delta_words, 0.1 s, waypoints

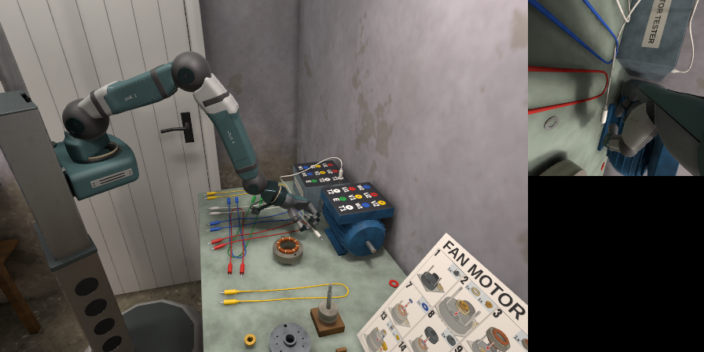R 135 623 771, 51 62 -60, 71 9 70, 8, tips 18 31 106, 18 64 108, 6 44 74. Base. Camera 657, -2 49 87, 100 3 0

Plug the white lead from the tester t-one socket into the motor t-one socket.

R right 10 down 8 away 1 tipaway 0 open 1t500499501i500499499m500500500 B500500499
